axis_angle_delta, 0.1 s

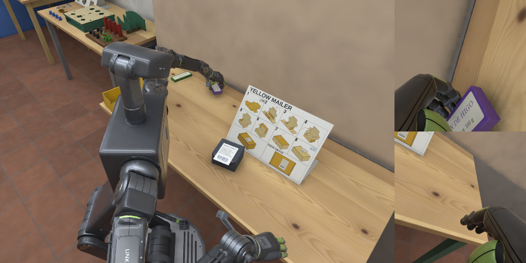R 402 -296 964, 7 3 -100, 90 42 8, 96, tips 15 -12 123, 21 106 124, 4 106 125, -12 107 121, -27 103 103. L 331 780 832, -7 35 -94, -98 -20 0, 50, tips 16 -12 124, 20 -78 125, 4 -76 126, -13 -75 121, -27 -82 110. Base. Camera 207 -642 1808, 0 72 -69, 100 -1 0

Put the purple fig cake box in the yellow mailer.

right position: 0.0 0.1 0.1; rotation: 0.17 -0.99 0.04 0.1; thumb: 0.0 0.0 0.0; index: 0.0 0.0 0.0; middle: 0.0 0.0 0.0; ring: 0.0 0.0 0.0; little: 0.0 0.2 0.0
left position: -0.4 -0.9 5.0; rotation: 0.19 0.97 0.16 0.6; gripper: 3.5; thumb: -0.2 -2.0 -0.3; index: 0.1 0.3 0.0; middle: 0.1 1.4 -0.4; ring: 0.0 0.2 0.0; little: 0.0 -0.1 0.0
base: 0.0 0.0 0.0
